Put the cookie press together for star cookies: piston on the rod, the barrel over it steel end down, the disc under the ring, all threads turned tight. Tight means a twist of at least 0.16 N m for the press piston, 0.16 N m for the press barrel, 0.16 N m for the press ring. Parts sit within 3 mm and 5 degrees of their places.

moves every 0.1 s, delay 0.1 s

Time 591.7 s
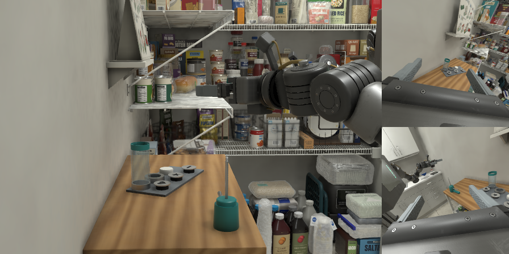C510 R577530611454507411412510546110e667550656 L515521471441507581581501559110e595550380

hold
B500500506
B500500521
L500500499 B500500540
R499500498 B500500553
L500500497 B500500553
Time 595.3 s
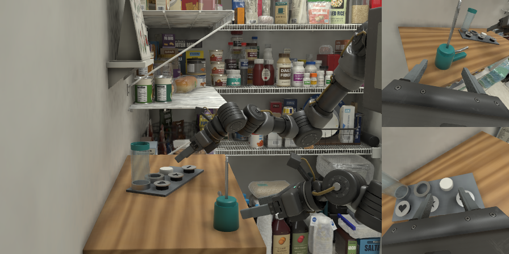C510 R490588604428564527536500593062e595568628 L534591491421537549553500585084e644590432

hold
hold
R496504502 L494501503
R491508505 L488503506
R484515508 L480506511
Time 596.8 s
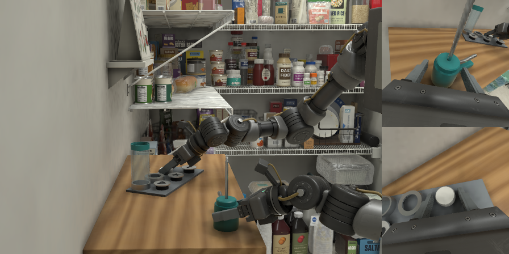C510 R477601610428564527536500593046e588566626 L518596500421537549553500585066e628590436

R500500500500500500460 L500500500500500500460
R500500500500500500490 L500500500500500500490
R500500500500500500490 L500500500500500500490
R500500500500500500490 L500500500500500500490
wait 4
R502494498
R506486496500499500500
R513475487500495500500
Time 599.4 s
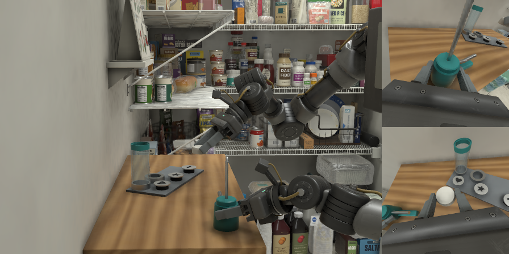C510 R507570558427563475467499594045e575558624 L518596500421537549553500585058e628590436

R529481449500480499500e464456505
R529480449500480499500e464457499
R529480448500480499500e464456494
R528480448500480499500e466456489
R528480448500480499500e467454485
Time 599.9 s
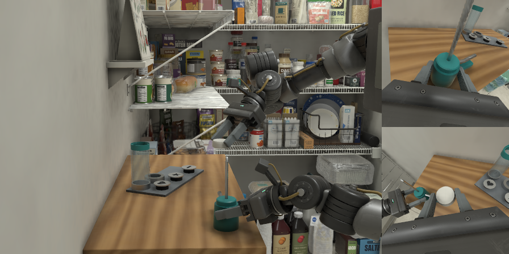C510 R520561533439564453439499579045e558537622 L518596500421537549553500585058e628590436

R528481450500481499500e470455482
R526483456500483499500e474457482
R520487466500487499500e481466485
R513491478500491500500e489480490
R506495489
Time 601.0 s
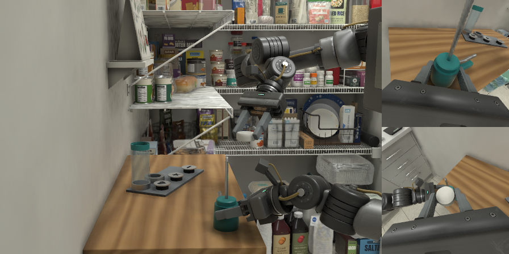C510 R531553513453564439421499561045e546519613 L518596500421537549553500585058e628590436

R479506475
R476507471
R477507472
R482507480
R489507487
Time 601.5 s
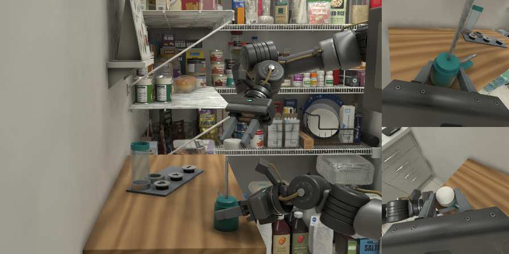C510 R521557501453565439420500561045e544525602 L518596500421537549553500585058e628590436

R495509494
R498510498
R500510500
R500509500
hold
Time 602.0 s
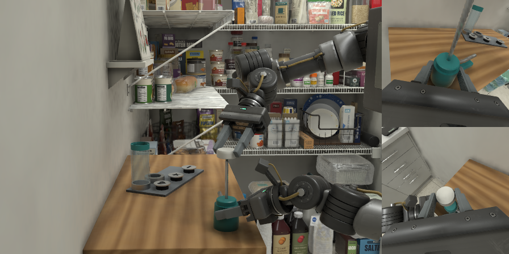C510 R519561499453564439420500561045e546529602 L518596500421537549553500585058e628590436

R500502500
R500501501500500500500
hold
hold
R500501501500500500515
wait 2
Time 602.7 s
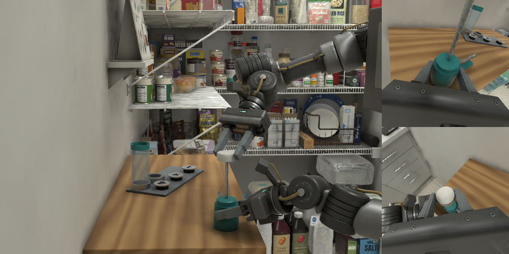C510 R519562499453564439420500561055e546530602 L518596500421537549553500585058e628590436

R500500500
R500500499504500497500
R501502498511499491500e483466475
R501502498519489488500e478447471
R503503499524470488500
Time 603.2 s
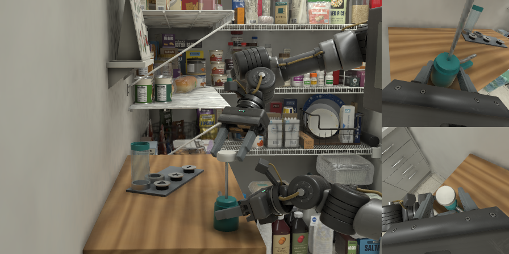C510 R519563498462575446418500557060e541520596 L518596500421537549553500585058e628590436

R505503500525454490500e485442471
R506502501525446492500e487433459
R504500502526445497500e493424443
R502499502526445502500e502429429
R500500502525445507500e511438425 L500500499
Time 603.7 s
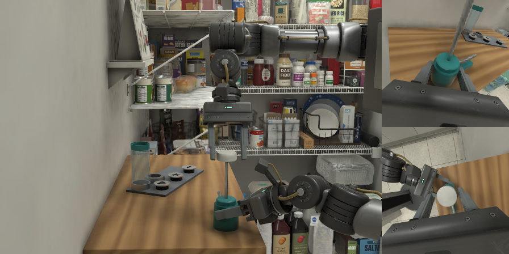C510 R521564499504595469401499485060e537495581 L518596500421537549553500585058e628590436

R497499503524446512500
R496499504517446513500
R498499503509445508500
R499501502503456502500
R500501501500476500500
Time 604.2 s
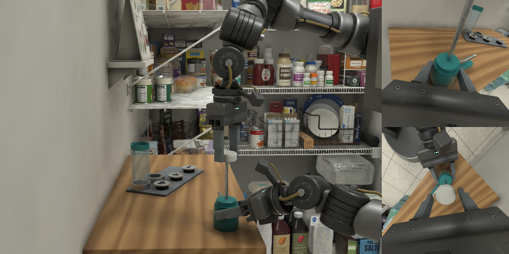C510 R520564500500600500458500409060e544473552 L518596500421537549553500585058e628590436

R500501500500492500460
R500500500500500500460
R500499500500501500460
R500500501500501500460
R500500501500500500490
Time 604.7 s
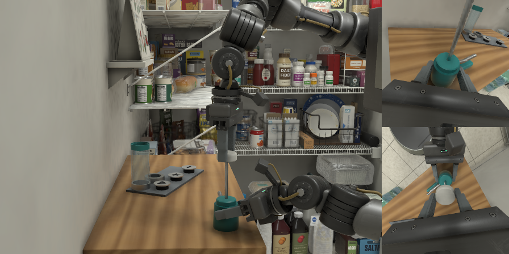C510 R519564500500600500464500407045e544472552 L518596500421537549553500585058e628590436

R501500501500500500490
R501500500500512500490
R500500500500533500500
R500500500500551500500
R500500500500559500500e498506503
R500500500500560500500e500500501
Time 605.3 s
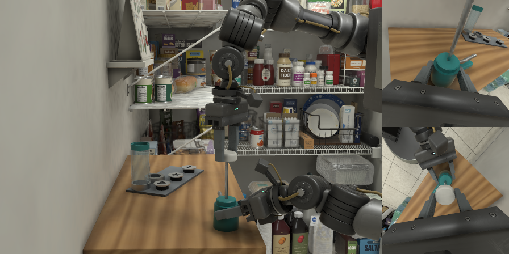C510 R520564500500600500425500434045e543475553 L518596500421537549553500585058e628590436

R500500500500560500500e500499501
R500500500500559501500e500499501
R500500500500560501500e500500501
R500500501500560500500e500500501
R500500501500560500500e500500501
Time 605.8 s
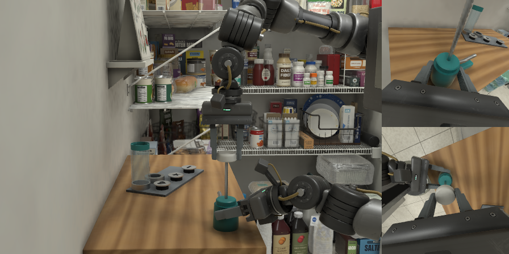C510 R520564500500600500404500528045e543475553 L518596500421537549553500585058e628590436

R500500501500560501500e499502500
R500500501500560501500e500499499
R500500501500560500500e500499499
R500500501500559500500e500500499
R500500500500560500500e500500499
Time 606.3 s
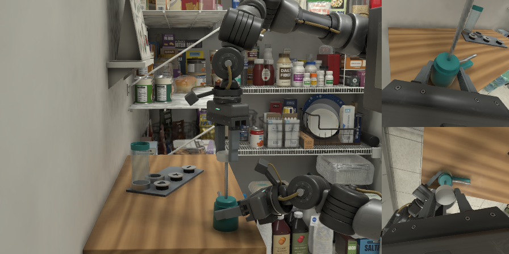C510 R520564500500600500472500596045e543475553 L518596500421537549553500585058e628590436

R500500501500560500500e500500499
R500500501501560500500e500501500
R500500501501560500500e500502499
R500500501500560500500e500500499
R500500501500560500500e501497498
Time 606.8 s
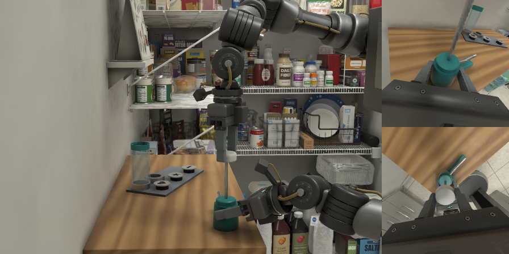C510 R520564499500600500566500575045e543476553 L518596500421537549553500585058e628590436

R500500501500560500500
R500500501500559500500e500500499
R500500501500560500500e500500499
R500500501500559500500e500500499
R500500501500560500500e500500499
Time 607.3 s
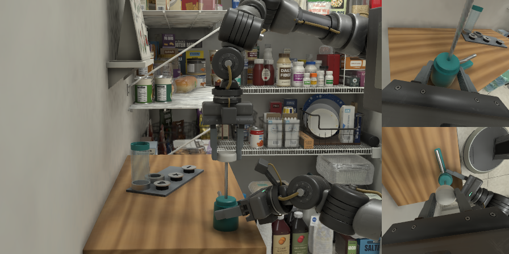C510 R520564499500600500599500484045e543476553 L518596500421537549553500585058e628590436

R500500501500560500500e500500500
R500500501500560500500e500500500
R501500501500559500500e499504501
R501500501500548500500
R501500501500527500500
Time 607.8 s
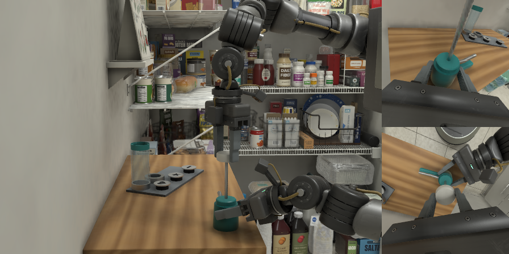C510 R520564500500600500540500409045e542477553 L518596500421537549553500585058e628590436

hold
hold
hold
R500500501500499499510
hold
hold
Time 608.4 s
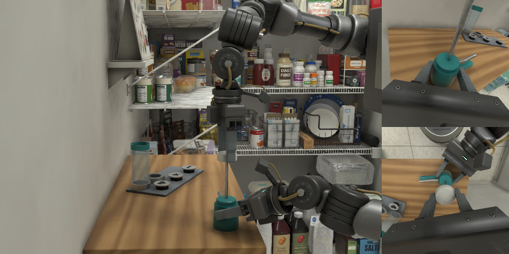C510 R519564500500600500527500404045e542478553 L518596500421537549553500585058e628590436

hold
hold
hold
R500500499500488500500
R500500499500466500500
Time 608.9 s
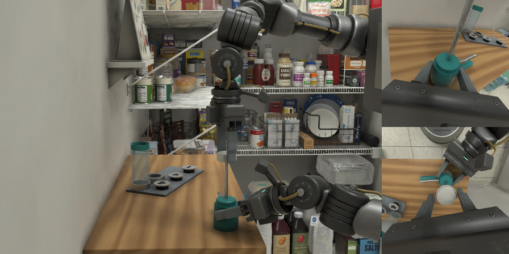C510 R520564500500600500531500405055e542477553 L518596500421537549553500585058e628590436

R500500500500447500500e504486497
R500500500500439500500
R500500500500438500500
R501500500500438500500e506484495
R500499500500439500500
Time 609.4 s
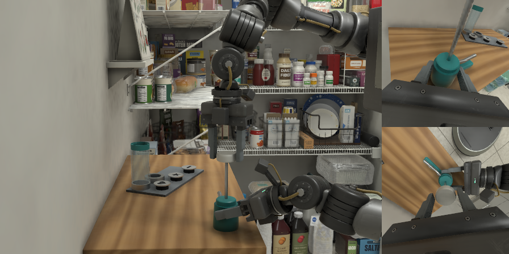C510 R520564500500600500596500472055e545471551 L518596500421537549553500585058e628590436

R500499500500438500500
R500500500500438500500
R500500501500438500500e503494498
R500500500500439500500e501498500
R500500500500438500500e499502502
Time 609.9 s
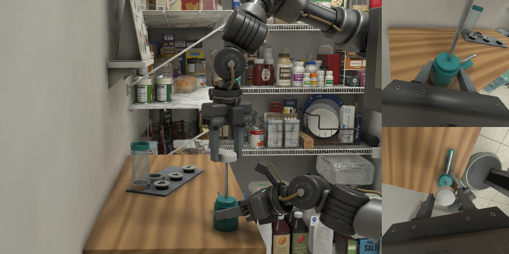C510 R520564500500600500573500569055e547466549 L518596500421537549553500585058e628590436

R500500500500439500500e499502501
R500500500500439500500e499502501
R500500500500439500500e500500500
R500500500500437500500e500500500
R501500500500438500500e500500501
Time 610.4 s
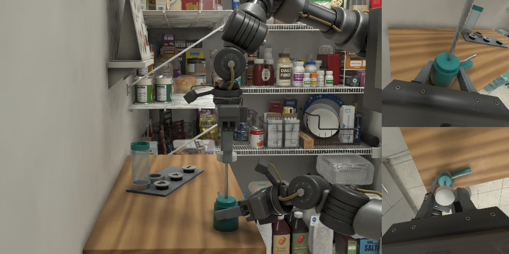C510 R519564500500600500488500599055e546467550 L518596500421537549553500585058e628590436

R500500500500438500500
R500500500500438500500e501498500
R500499501500438500500e499500501
R501500500500439500500e498502502
R500500500500438500500e500500500
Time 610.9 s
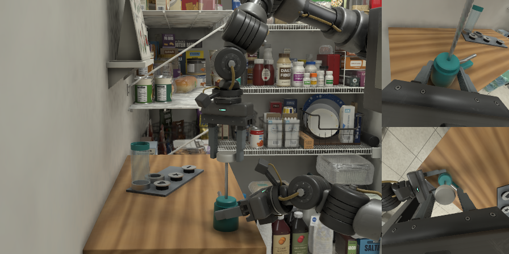C510 R520564500500600500404500530055e547466550 L518596500421537549553500585058e628590436

R500501500500451500500
R500499500500472500500e500501500
R500499500
hold
R500500501500501500460
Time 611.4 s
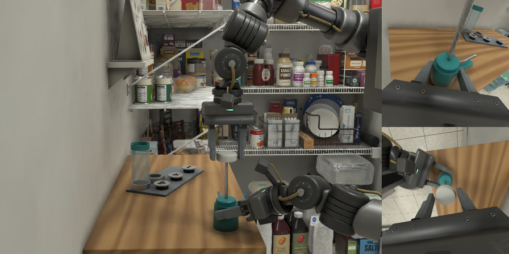C510 R520564500500600500401500485055e547466550 L518596500421537549553500585058e628590436

R500500500500500500460
R500500500500500500460
R500500500500500500460
R500500500500500500490
R500500500500500500490
R500500500500512500490
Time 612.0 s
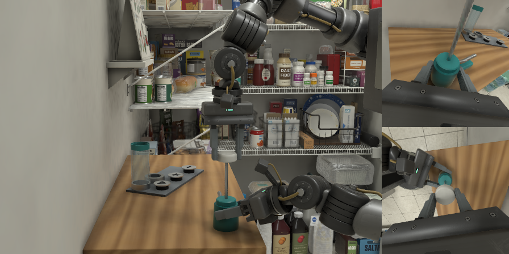C510 R520564500500600500401500485045e547466550 L518596500421537549553500585058e628590436

R500500500500532500500
R500500500500549500500
R500500500500556500500
R500500500500557500500
R500500500500557500500
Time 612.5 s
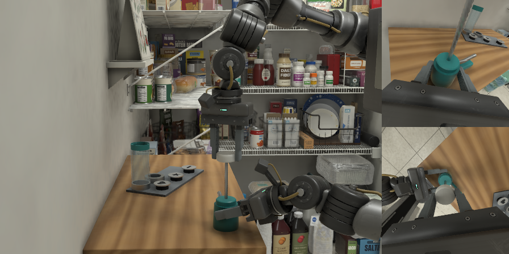C510 R520564500500600500417500556045e544472552 L518596500421537549553500585058e628590436

R500500500500557500500
R500500500500557500500e497508502
R500500500500557500500e499503501
R500501500500557501500e500499500
R500501501500557501500e500500499
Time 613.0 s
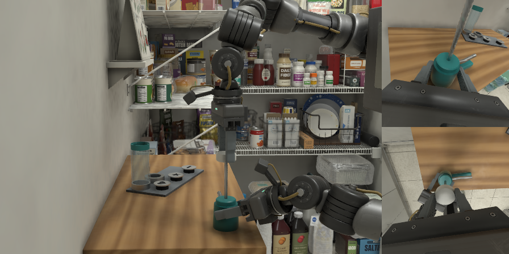C510 R520564499500600500499500600045e543475553 L518596500421537549553500585058e628590436

R499500501500557500500e500499500
R499501501500557500500e500500500
R499501501500558500500e500500501
R500501501500557501500e499503501
R500501501500558501500e499502502
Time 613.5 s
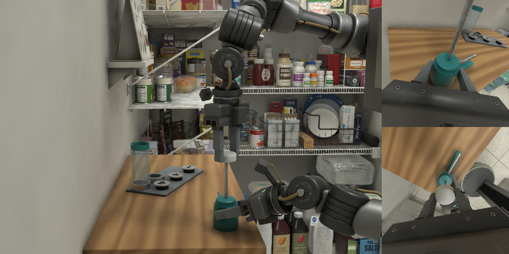C510 R520564499500600500581500559045e543476553 L518596500421537549553500585058e628590436

R499501502500558500500e500499501
R499501502500557500500
R500501502500557500500e500499501
R500501502500557500500e500499500
R500501502500557500500e500499500
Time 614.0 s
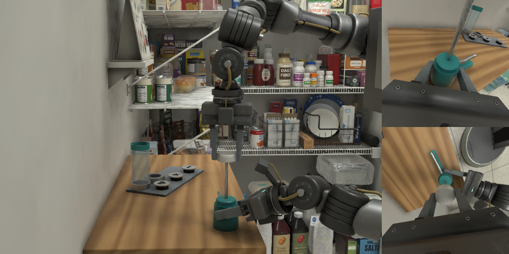C510 R520564499500600500594500467045e543475553 L518596500421537549553500585058e628590436

R500501501500558500500e499503501
R500501501500557500500e499503500
R500501501500558500500
R501501501500545500500
R501501501500525500500
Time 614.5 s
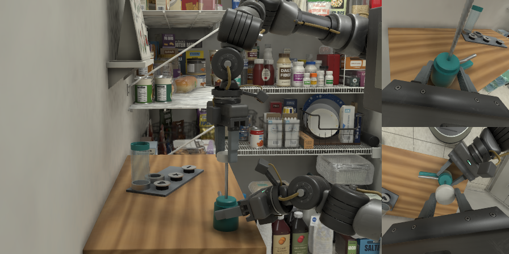C510 R519564499500600500536500407045e542477553 L518596500421537549553500585058e628590436

R501501501500508500500
hold
hold
R500501501501499500510
hold
hold
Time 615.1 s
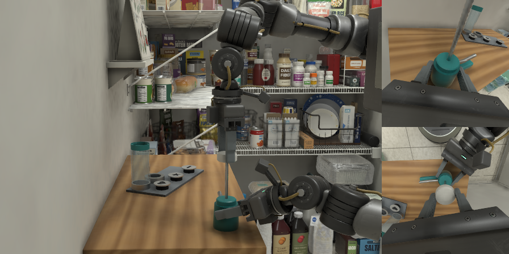C510 R519564499500600500523500403045e542479554 L518596500421537549553500585058e628590436

R501501501500500500500
R501500499500496500500
R500499499500477500500e503490496
R500499500500455500500
R500500500500441500500
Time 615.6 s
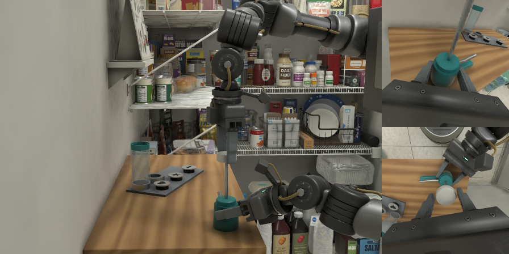C510 R520565500500600500541500409055e543476553 L518596500421537549553500585058e628590436

R501500500500439500500
R500500500500439500500e506484494
R500500501500438500500
R500500501500438500500
R501500500500438500500
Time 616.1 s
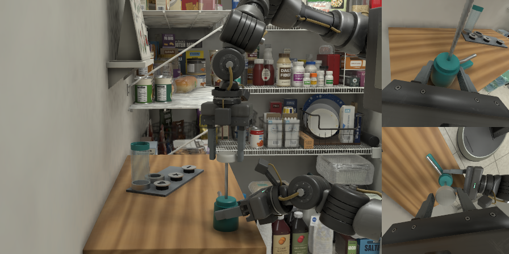C510 R520565500500600500599500489055e545469551 L518596500421537549553500585058e628590436

R500499500500438500500e505490494
R500499500500439500500e502496498
R500500500500439500500e501498499
R500501500500438500500e500500499
R500500500500438500500e500500500
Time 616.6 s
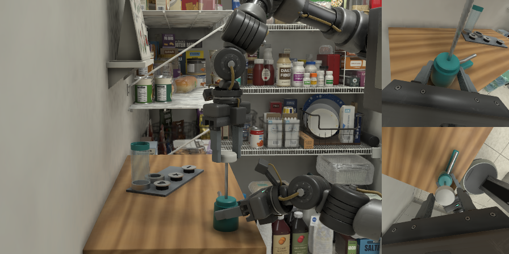C510 R520565500500600500560500580055e547466549 L518596500421537549553500585058e628590436

R500500500500438500500e499502501
R500500500500438500500e500501501
R500500500500438500500e500500500
R500500500500438500500e500500501
R500500500500439500500e499502501
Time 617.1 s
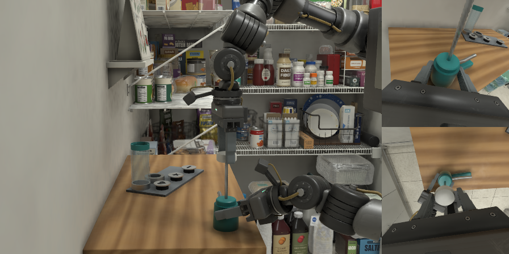C510 R520564500500600500461500592055e546467549 L518596500421537549553500585058e628590436

R500500501500438500500
R500499500500438500500e501498500
R500499500500438500500e500499501
R501500499500442500500
R500500501500462500500e501498499
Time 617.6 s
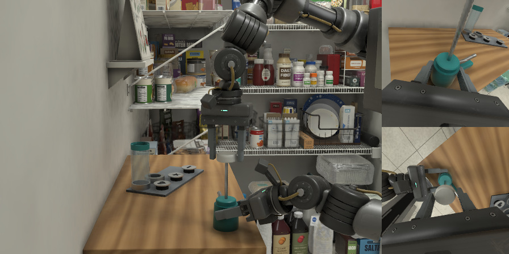C510 R520564500500600500401500513055e547466549 L518596500421537549553500585058e628590436

R500500500500483500500
hold
R500500500500500500460
R501500500500500500460
R501500500500500500460
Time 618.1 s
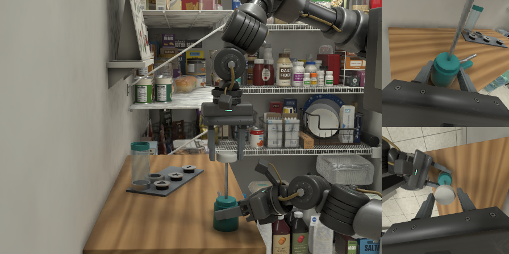C510 R519564500500600500401500489055e547466549 L518596500421537549553500585058e628590436

R500500500500500500460
R500500500500500500490
R500500500500500500490
R500500500500504500490
R500500500500521500500
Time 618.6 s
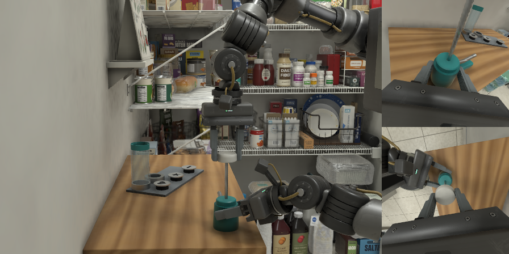C510 R520565500500600500401500489045e547466549 L518596500421537549553500585058e628590436

R500500500500541500500
R500500500500554500500
R500500500500557500500
R500500500500557501500
R500500500500557501500
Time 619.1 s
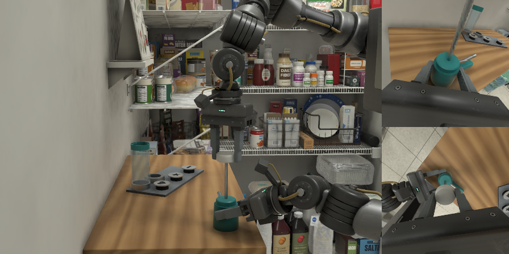C510 R520565500500600500419500558045e545471551 L518596500421537549553500585058e628590436

R500500500500557501500
R499500500500557500500e498506503
R499500501500557501500
R499500501500557501500e500498500
R500500501500557501500
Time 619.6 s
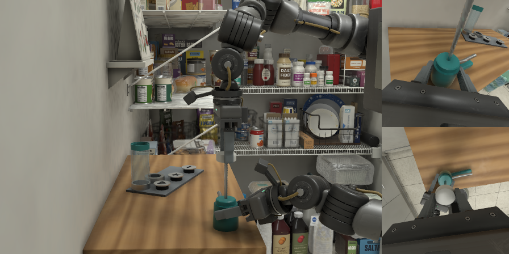C510 R520565499500600500510500599045e543476553 L518596500421537549553500585058e628590436

R499500501500557500500e500499500
R500500501500558500500e500500499
R499500501500557500500e501497499
R500500501500557501500e501497498
R500500501501556500500
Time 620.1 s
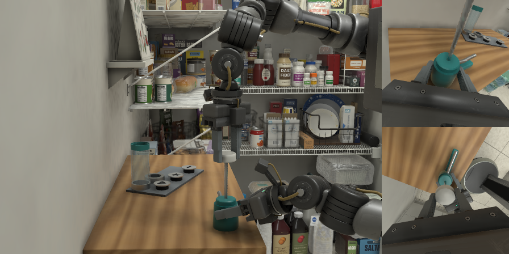C510 R520565499500600500588500548045e543476553 L518596500421537549553500585058e628590436

R500500501500557500500e500499500
R500500501500558500500e500499500
R500500502500557500500e501496498
R500500501501556500500
R500500501501556500500e500501500
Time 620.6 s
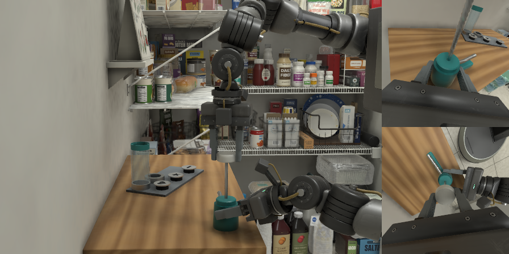C510 R519565499500600500590500456045e543476553 L518596500421537549553500585058e628590436

R501500501500557500500
R501500501500557500500e499502502
R501500501500553500500e500500500
R501500501500536500500
hold
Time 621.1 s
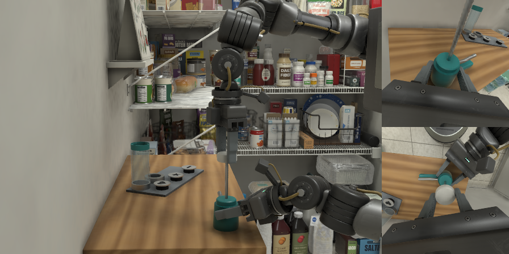C510 R520565500500600500525500403045e542477553 L518596500421537549553500585058e628590436

hold
hold
R500500501501500500510
hold
R500500500500499500500
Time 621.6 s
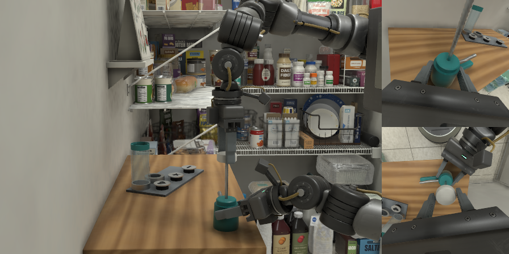C510 R519565500500600500521501402055e542477553 L518596500421537549553500585058e628590436

hold
R501500499500487500500
R501500499500465499500
R500500500500447500500
R500499500500440500500e505485496
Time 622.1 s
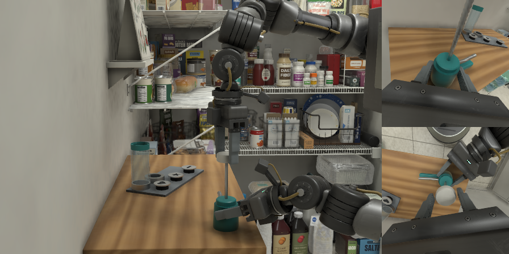C510 R520565500500600500557500418055e543475553 L518596500421537549553500585058e628590436

R500500501500438500500
R500499500500438500500
R500500500500439500500e507483493
R501500500500438500500
R501500500500439500500e505489495
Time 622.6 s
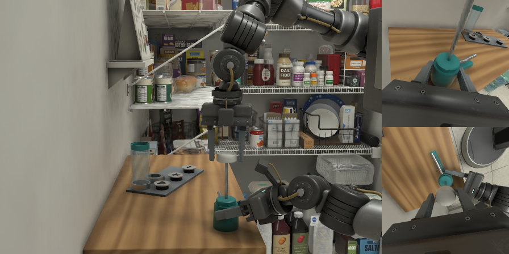C510 R519565500500600500600500508055e546467550 L518596500421537549553500585058e628590436

R501500500500438500500e501498499
R500500500500438500500e499502500
R499500500500438500500e499502500
R500500500500439500500e500501500
R500500500500439500500e500501500
